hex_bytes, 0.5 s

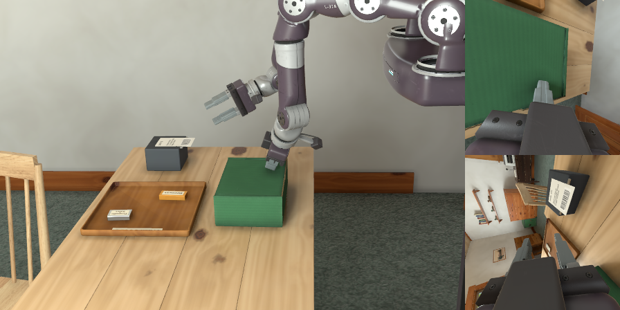R -85 551 1766, -90 40 -16, 36 91 22, 48. L 76 636 1544, -22 79 57, 30 -50 81, 0. Base. Camera 1520, -2 36 93, 100 5 0

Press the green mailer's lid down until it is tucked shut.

9C37AC80C7F1AD1ACF7CE800800800800800800FED800800800
